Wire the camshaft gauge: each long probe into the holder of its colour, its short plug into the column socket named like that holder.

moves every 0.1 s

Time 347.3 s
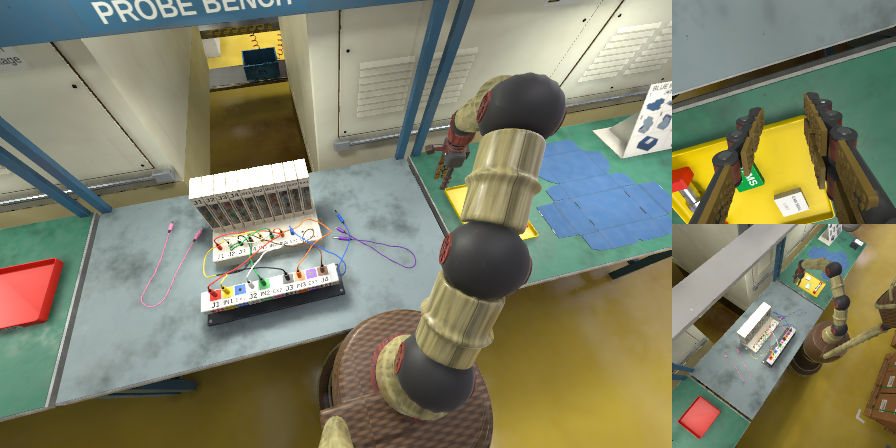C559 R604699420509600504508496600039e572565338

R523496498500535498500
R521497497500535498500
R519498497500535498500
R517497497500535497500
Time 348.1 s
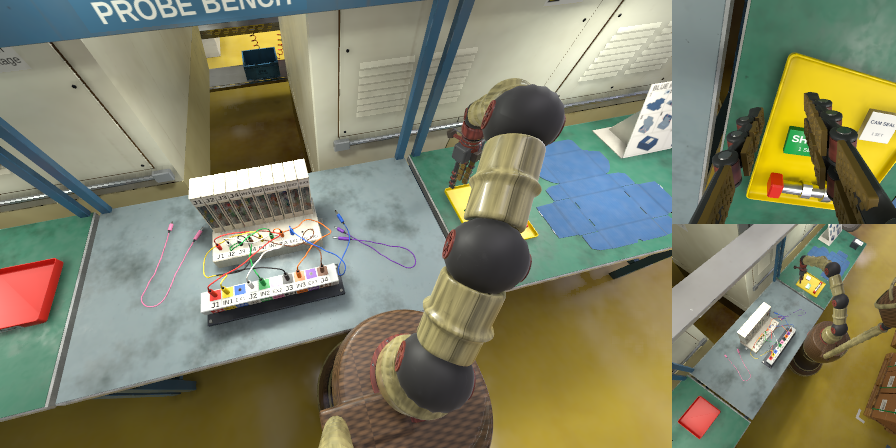C559 R617699419512599493584494554039e577572341

R502499496500532499500
R500500496500529500500
R498500497500522500500
R498500497500515500500
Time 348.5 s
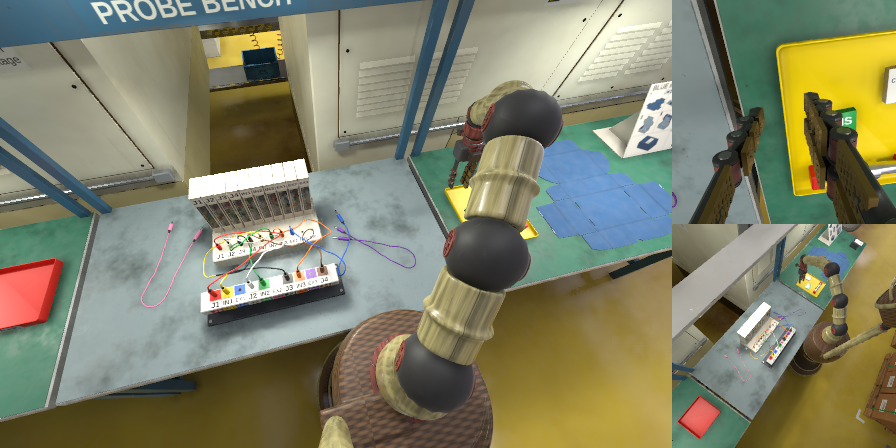C559 R617700417509599487599493515039e579574343

R498498499500508500500
hold
hold
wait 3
R498498498
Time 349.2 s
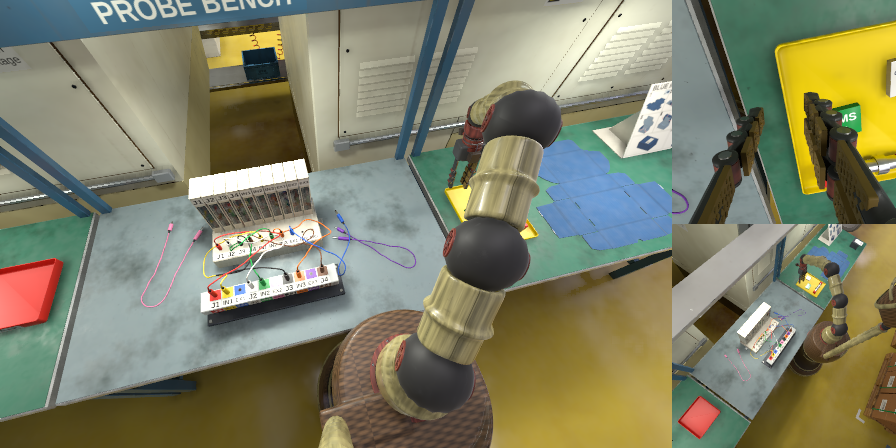C559 R617700418508599487599493510039e579575343

hold
hold
hold
hold
B499504500
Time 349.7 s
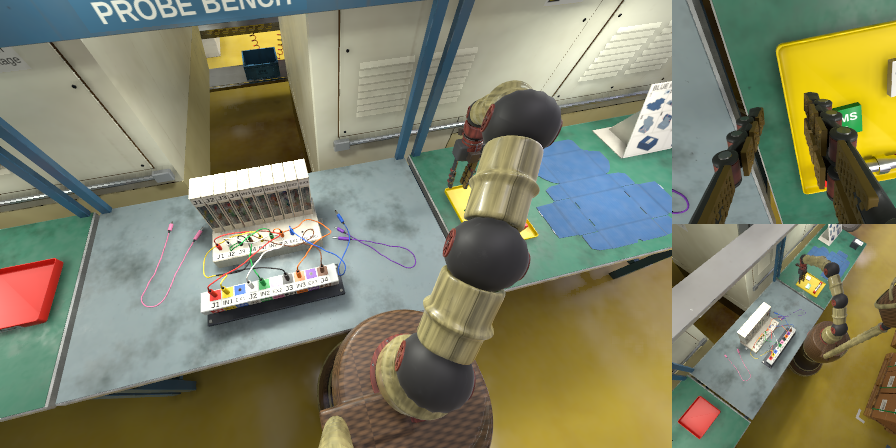C559 R616700417508599487599493510039e579575343

B498512500
B497523500
B495532500
B494541500
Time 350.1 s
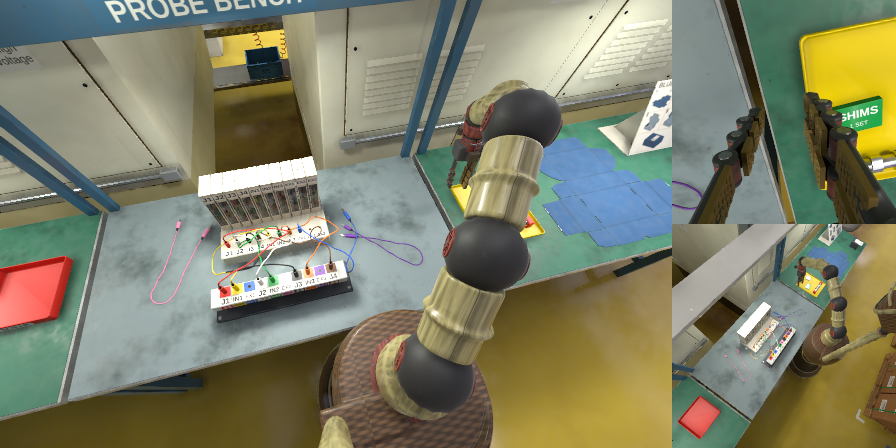C559 R615700417508599487599494510039e580574343

B493548500
B492555500
B490561500
R500498499 B489567500
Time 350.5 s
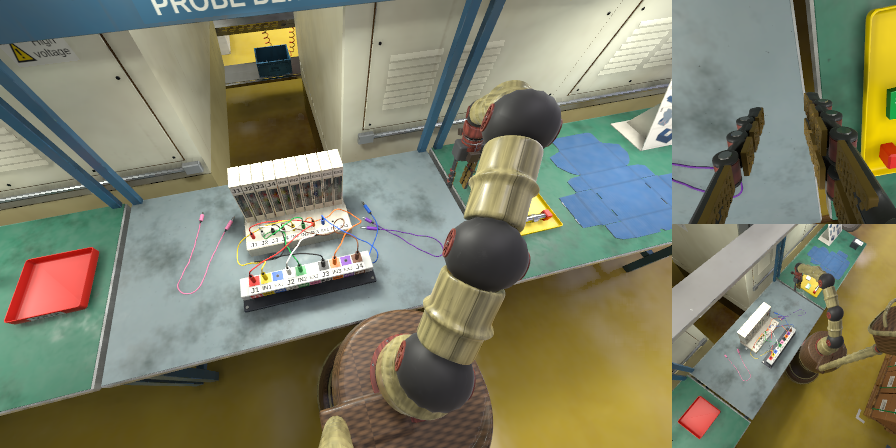C559 R616700417508599487599494510039e581575344

B489571500
B489573500
B489574500
B489574500
